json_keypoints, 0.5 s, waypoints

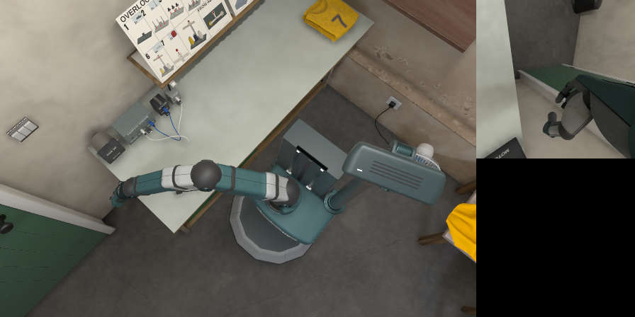R 477 -561 110, -17 -75 -65, 88 18 -44, 13, tips 17 27 107, 17 67 108, 7 43 74. Base. Camera 372 73 1583, -22 -21 -95, -66 75 -2
{"arm": {"points": [497.0, -471.0, 187.4, 462.4, -563.6, 117.3, 491.9, -557.5, 102.7], "thumb": [16.9, 26.6, 106.8], "index": [17.5, 66.7, 107.6], "middle": [6.6, 43.4, 74.4]}, "base": [0.0, 0.0, 0.000]}

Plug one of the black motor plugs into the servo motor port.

{"arm": {"points": [496.6, -470.8, 187.3, 438.2, -568.4, 129.0, 515.6, -552.3, 90.7], "thumb": [17.8, -12.4, 123.3], "index": [15.0, 102.3, 125.0], "middle": [6.6, 43.6, 74.0]}, "base": [0.0, 0.0, 0.001]}
